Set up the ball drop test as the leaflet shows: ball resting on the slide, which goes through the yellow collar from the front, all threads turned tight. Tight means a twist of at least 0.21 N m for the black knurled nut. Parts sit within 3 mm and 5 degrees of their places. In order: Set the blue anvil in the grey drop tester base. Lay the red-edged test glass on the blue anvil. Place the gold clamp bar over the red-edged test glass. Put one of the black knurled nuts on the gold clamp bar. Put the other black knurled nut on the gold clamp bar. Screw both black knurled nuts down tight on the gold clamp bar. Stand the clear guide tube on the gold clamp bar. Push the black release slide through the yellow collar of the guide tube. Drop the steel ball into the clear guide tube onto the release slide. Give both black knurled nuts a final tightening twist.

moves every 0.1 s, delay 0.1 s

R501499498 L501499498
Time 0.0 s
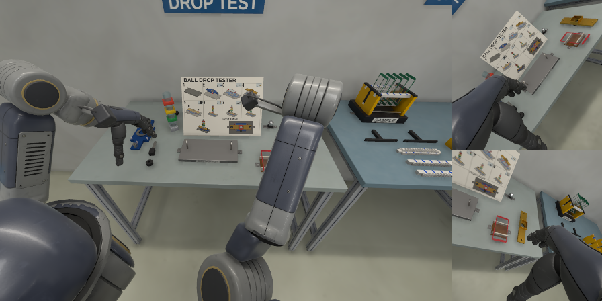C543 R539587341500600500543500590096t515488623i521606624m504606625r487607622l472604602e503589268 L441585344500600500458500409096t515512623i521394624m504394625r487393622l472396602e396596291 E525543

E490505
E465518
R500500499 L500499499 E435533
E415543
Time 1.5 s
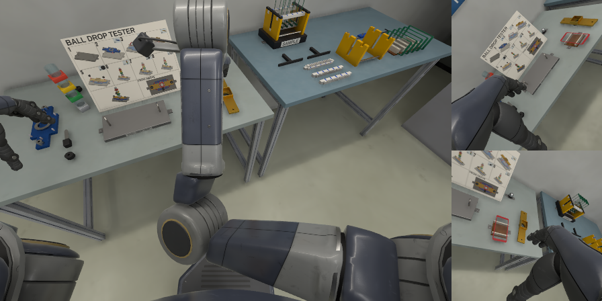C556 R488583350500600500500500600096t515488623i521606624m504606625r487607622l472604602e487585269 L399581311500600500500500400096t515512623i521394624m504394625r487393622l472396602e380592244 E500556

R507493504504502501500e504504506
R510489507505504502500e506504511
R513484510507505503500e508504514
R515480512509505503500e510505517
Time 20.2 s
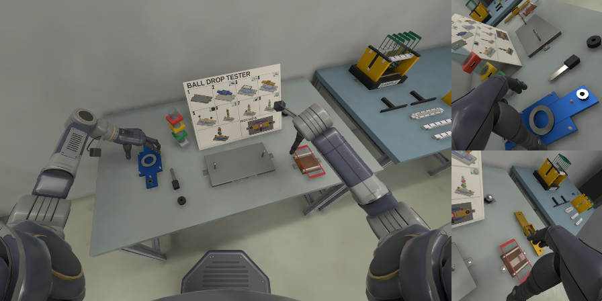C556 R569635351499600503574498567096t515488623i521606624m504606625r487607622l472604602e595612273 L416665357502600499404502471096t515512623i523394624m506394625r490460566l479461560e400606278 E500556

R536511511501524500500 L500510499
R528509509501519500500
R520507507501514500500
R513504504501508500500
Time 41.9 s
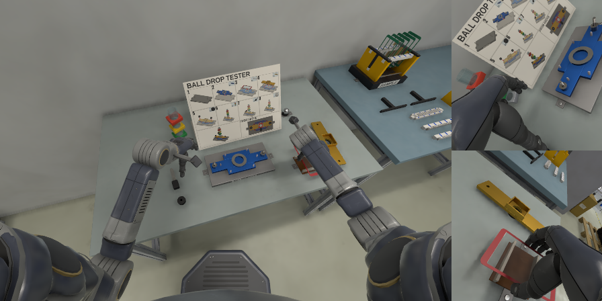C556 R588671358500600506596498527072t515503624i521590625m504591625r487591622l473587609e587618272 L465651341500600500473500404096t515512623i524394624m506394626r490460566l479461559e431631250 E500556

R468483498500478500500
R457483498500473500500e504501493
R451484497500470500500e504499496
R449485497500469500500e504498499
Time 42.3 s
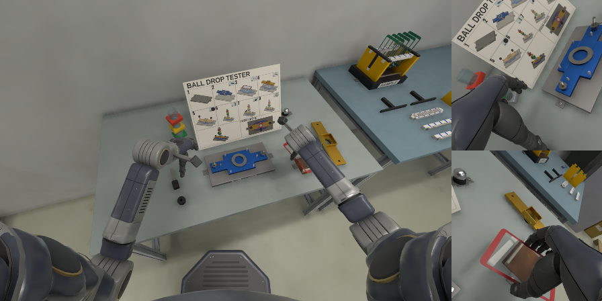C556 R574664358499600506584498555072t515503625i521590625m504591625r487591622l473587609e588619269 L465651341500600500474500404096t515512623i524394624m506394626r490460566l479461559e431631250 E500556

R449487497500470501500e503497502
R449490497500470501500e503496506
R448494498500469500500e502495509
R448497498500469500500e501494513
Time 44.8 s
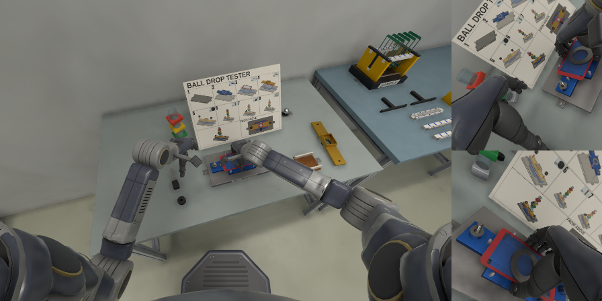C556 R512674356500600501471499596072t516503624i521590625m504591625r487591622l473587609e584614283 L465651341500600500473500404096t515512623i524394624m506394626r490460566l479461559e431631250 E500556

hold
Rt500502500i500499500
Rt500499500i500499500r500499500
Rt500499500i500502500m500502500r500502500l500502500
Rt500497500i500503500m500503500r500503500l500503500
Rt500496500i500504500m500505500r500505500l501501500
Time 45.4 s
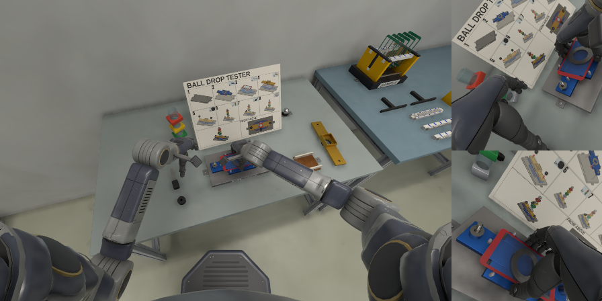C556 R513674356500600501471499596075t515501624i521591625m504591625r487591622l473589609e584614283 L465651341500600500473500404096t515512623i524394624m506394626r490460566l479461559e431631250 E500556

Rt500494500i500507500m500508500r500507500l500507497
Rt500496500m500508500l499509496
Ri500503500m500505500r500503500l499507497
Rm500501500l500502499
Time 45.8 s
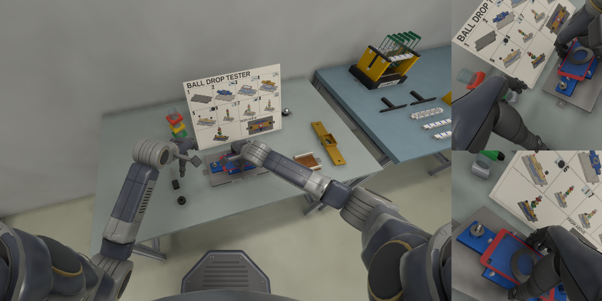C556 R513674356500600501472499596089t515495624i521599625m504600625r487599622l472597606e584614283 L465651341500600500473500404096t515512623i524394624m506394626r490460566l479461559e431631250 E500556

Rm500498500
R500492499l500499501 L502495497500502500500
R501480499e505493506 L507487495500505500500
R510472500500504500500l500501500e509492503 L512478493501507500500
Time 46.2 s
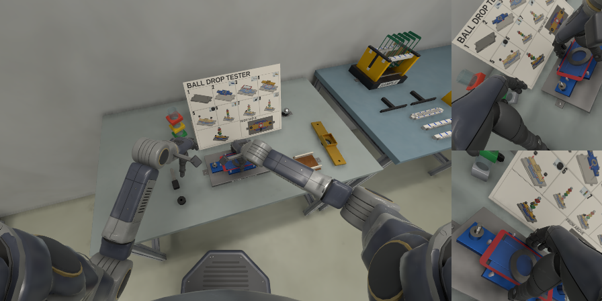C556 R513672355500600501472500596088t515495624i521599625m504598625r487599622l472598606e584614283 L466650340500600500471500404096t515512623i524394624m506394626r490460566l479461559e431631250 E500556

R525471500500511500500e512496495 L516471490500510500500
R541474500500518500500e515500486 L516470489500511500500
R556481501500525500500e515503479 L514475491500509500500
R565488501500529500500e513505476 L510482493500506500500
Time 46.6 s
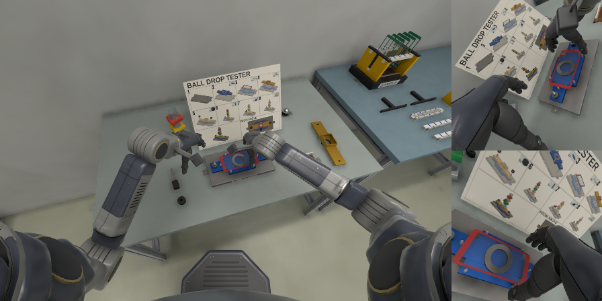C556 R526660356500600501492499600088t515495624i521599625m504598625r487599622l472598606e589612281 L473638337500600500458500409096t515512623i524394624m506394626r490460566l479461559e425629258 E500556

R567493501500530500500e510505477 L506489495500504500500
R567497502500529500500e507504481 L503494498
R568501502499529499500e505504484
R568503501499530499500e504502489
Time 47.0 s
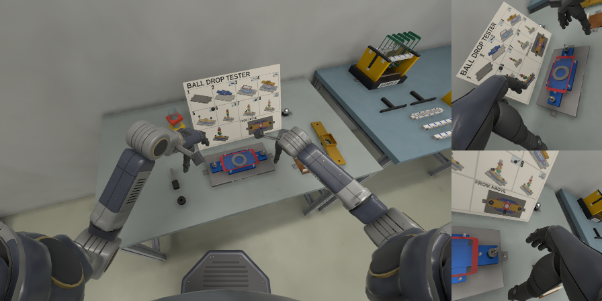C556 R556658357500600501536499593088t515495624i521599625m504598625r487599622l472598606e594615270 L475634336500600500453500411096t515512623i524394624m506394626r490460566l479461559e422627263 E500556

R567503501500529500500e504500493 L499500499
R567502502500529500500e504498498
R567502501500530500500e504496503
R564503501500528499500e504493508
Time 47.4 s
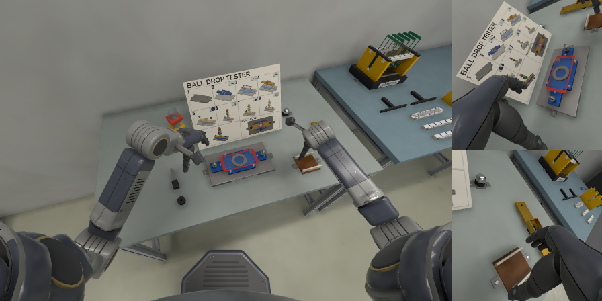C556 R586659358499600500574501568088t515495624i521599625m504598625r487599622l472598606e596615266 L475634336500600500454500411096t515512623i524394624m506394626r490460566l479461559e422627263 E500556

R561502502500526499500e504491511
R551501502500523499500e504491513
R539501500500518499500e503492512
R526500500500512500500
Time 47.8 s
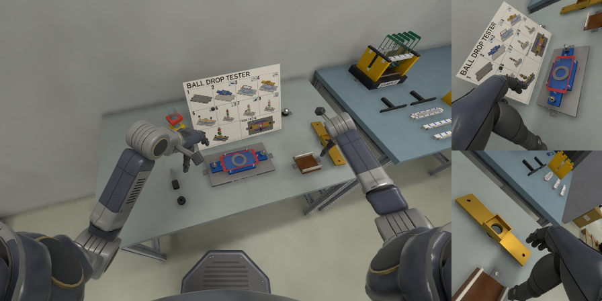C556 R611661359500600500593500535088t515495624i521599625m504598625r487599622l472598606e598612270 L475634336500600500454500411096t515512623i524394624m506394626r490460566l479461559e422627263 E500556

R514499499500506500500
R506499499
R502499499501501499500
hold
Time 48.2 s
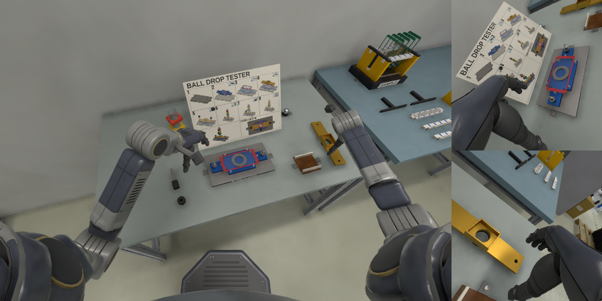C556 R617661359499600500596501527088t515495624i521599625m504598625r487599622l472598606e598610272 L475634336500600500454500411096t515512623i524394624m506394626r490460566l479461559e422627263 E500556

hold
hold
B503501499
B512504495
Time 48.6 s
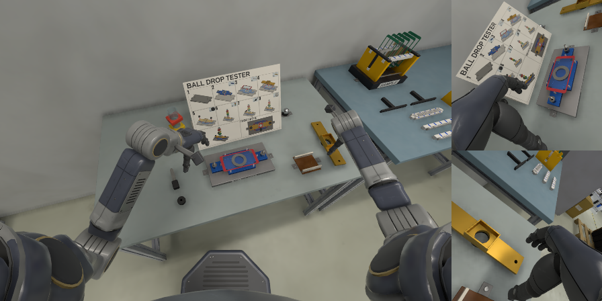C556 R617661359500600501596500527088t515495624i521599625m504598625r487599622l472598606e598610272 L475634336500600500454500411096t515512623i524394624m506394626r490460566l479461559e422627263 E500556

B524508490
B535511486
R497501504 B543514483
B548515481
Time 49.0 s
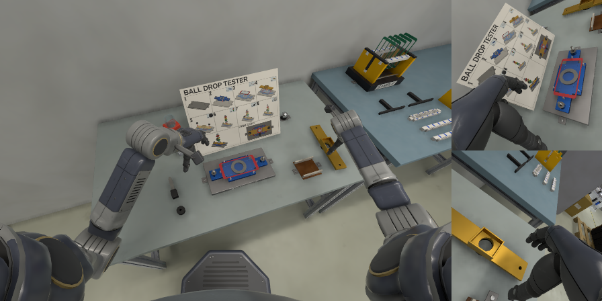C556 R617661360500600501596500527088t515495624i521599625m504598625r487599622l472598606e598610272 L475633336500600501454500411096t515512623i524394624m506394626r490460566l479461559e422627262 E500556

B548515480
B543514482
R501498496500500500500 B535511485
B524508490
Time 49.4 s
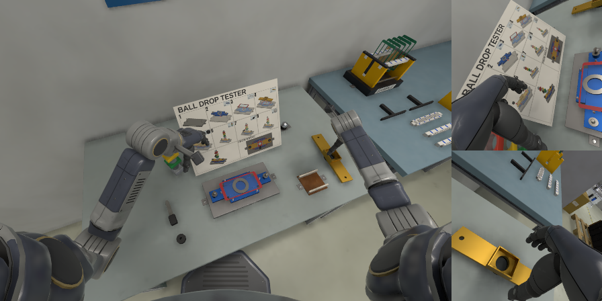C556 R617661358500600500596500527088t515495624i521599625m504598625r487599622l472598606e599610269 L475634335500600500454500411096t515512623i524394624m506394626r490460566l479461559e423627259 E500556

B512504495
hold
hold
hold
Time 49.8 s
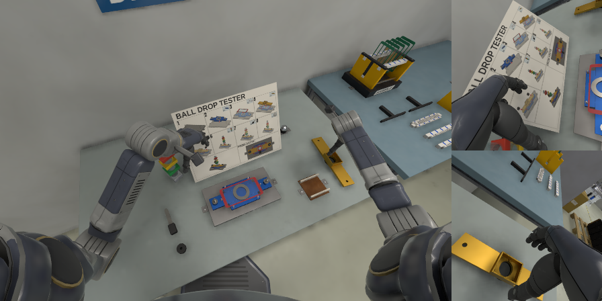C556 R617661358500600500596500527088t515495624i521599625m504598625r487599622l472598606e599610271 L475634335500600500454500411096t515512623i524394624m506394626r490460566l479461559e422627262 E500556

hold
hold
hold
hold
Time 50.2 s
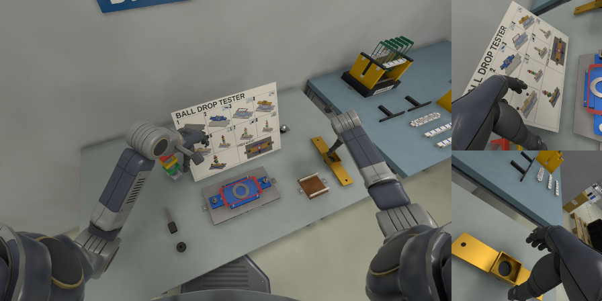C556 R617661359500600500596500527088t515495624i521599625m504598625r487599622l472598606e598610272 L475634336500600500454500411096t515512623i524394624m506394626r490460566l479461559e422627263 E500556

hold
hold
hold
hold
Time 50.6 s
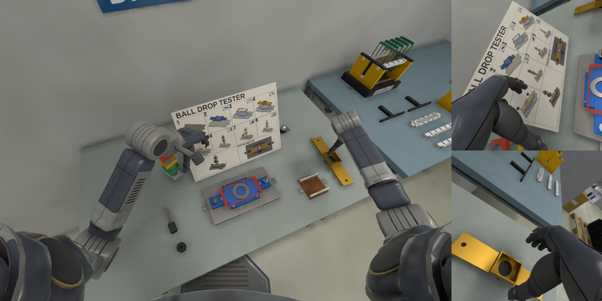C556 R617661359500600500596500527088t515495624i521599625m504598625r487599622l472598606e598610272 L475634336500600500454500411096t515512623i524394624m506394626r490460566l479461559e422627263 E500556

Rt500498500i501502500m500502500r500490500l500498501
Rt500495500i502505500m501504501r500468492l502477505
Rt500494499i502504500m502507500r502445466l506449492
Rt500495499i502504499m502506500r503454451l507445464
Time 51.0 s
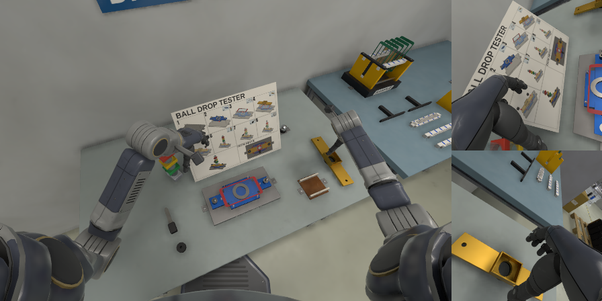C556 R617661359500600500596500527095t515492624i523603625m505601626r487575617l474583610e598610272 L475634336500600500454500411096t515512623i524394624m506394626r490460566l479461559e422627263 E500556

Rr502477459l504467453
Rr501496481
Ri500501500r500500495l499502485
Ri500499501r500501495l500501495 Lt500499500i500501501
